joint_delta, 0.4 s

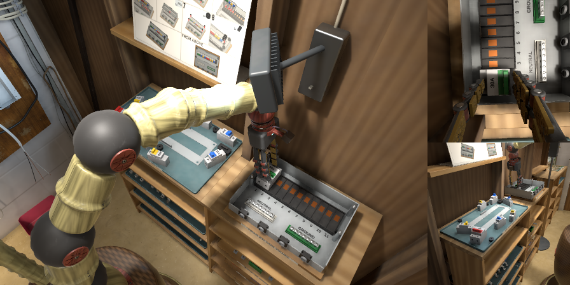R joints 16 13 18 84 -17 63 -94, 601 -233 107, -2 -26 -97, -100 8 0, 53. Torso joints 14. Base. Camera 65 -386 919, 51 35 -79, 55 -84 -1

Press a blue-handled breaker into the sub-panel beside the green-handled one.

R490496498501500507508500 B500500500
